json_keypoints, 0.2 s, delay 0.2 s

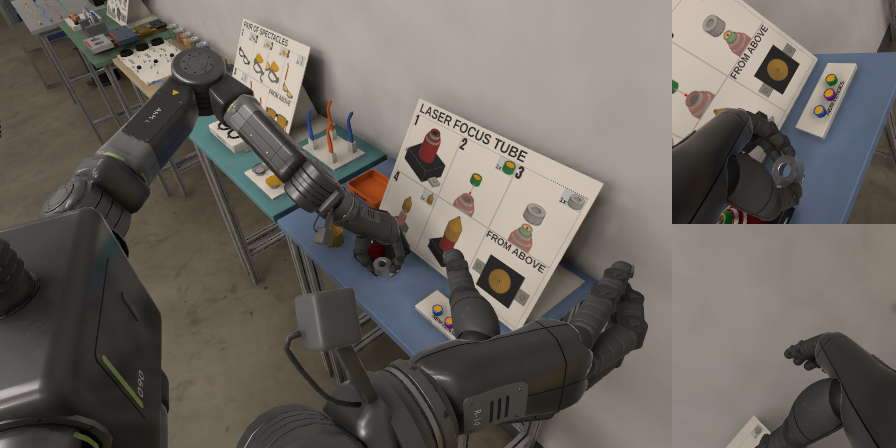R 469 -212 473, 59 79 -17, 80 -59 6, 96, tips 15 -12 123, 21 106 124, 4 106 125, -13 107 122, -28 104 102. L 458 177 94, -1 0 -100, -96 27 1, 26, tips 14 -26 124, 24 -67 125, 6 -68 125, -10 -43 56, -22 -42 51. Base. Camera 297 -415 756, 11 74 -66, 95 -27 -14
{"right": {"points": [397.6, -306.8, 493.6, 422.1, -178.1, 469.4, 515.3, -246.8, 476.2], "thumb": [15.0, -12.0, 123.1], "index": [21.1, 105.6, 124.2], "middle": [4.0, 106.3, 125.3], "ring": [-12.5, 106.7, 121.6], "little": [-28.1, 104.4, 102.2]}, "left": {"points": [458.8, 176.4, 214.0, 435.5, 183.0, 94.2, 480.0, 170.6, 93.8], "thumb": [14.3, -26.1, 124.0], "index": [23.7, -66.7, 125.3], "middle": [6.2, -67.9, 125.0], "ring": [-9.8, -43.0, 56.1], "little": [-21.8, -42.0, 50.8]}, "base": [0.0, 0.0, 0.000]}

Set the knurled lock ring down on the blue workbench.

{"right": {"points": [398.4, -305.6, 492.9, 422.8, -176.8, 468.7, 516.0, -245.5, 475.2], "thumb": [14.9, -12.0, 123.1]}, "left": {"points": [458.6, 175.2, 163.2, 446.8, 186.1, 43.3, 468.6, 163.8, 43.1], "thumb": [15.6, -39.9, 120.4], "index": [22.7, -60.6, 123.9], "middle": [6.2, -60.8, 122.6], "ring": [-9.9, -43.3, 56.0], "little": [-21.1, -41.2, 51.5]}}
